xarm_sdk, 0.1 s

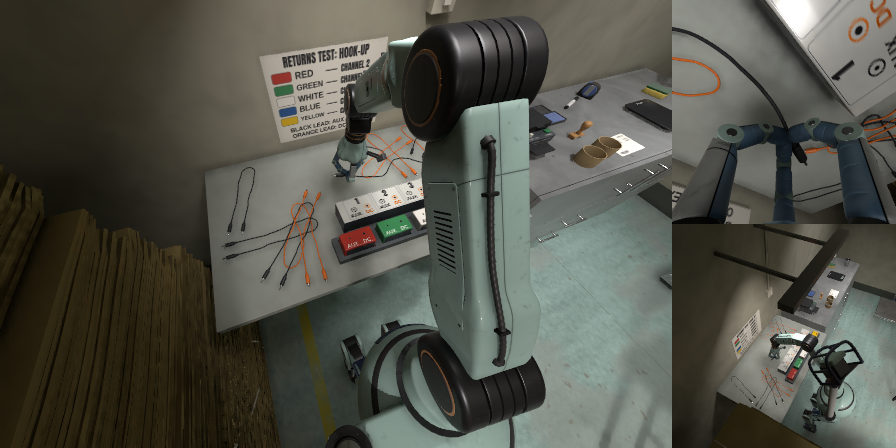R 538 -16 953, 2 8 -100, -31 95 7, 0, tips 0 -2 132, 9 8 132, -8 4 132. Base. Camera 39 189 1503, 51 -17 -85, -31 -95 0
arm.set_servo_cartesian([537.6, -16.4, 953.4, 175.8, 2.6, -162.1])
arm.set_gripper_position(0)
arm.move_thumb(0.0, -2.5, 132.1)
arm.move_index(9.4, 7.7, 132.2)
arm.move_middle(-7.8, 4.3, 131.6)
base.move(0.0, 0.0, 0.0)

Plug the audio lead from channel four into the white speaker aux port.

arm.set_servo_cartesian([534.7, -19.0, 972.9, 172.6, 3.4, -171.2])
arm.move_thumb(0.0, 6.7, 125.1)
arm.move_index(-2.4, -1.3, 122.2)
arm.move_middle(4.2, -2.7, 122.1)
